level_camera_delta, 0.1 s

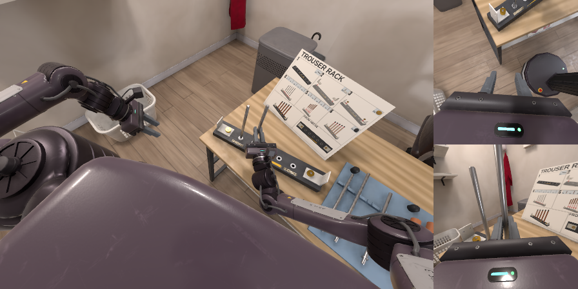R 169 560 388, 2 0 100, 100 0 -2, 11. L -226 507 358, 49 87 12, 24 -1 -97, 41. Base. Head 31 60. Camera 697, 0 87 50, 100 0 0

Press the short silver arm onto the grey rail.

R500502501500500500489 L500500500 B500500500 E500500
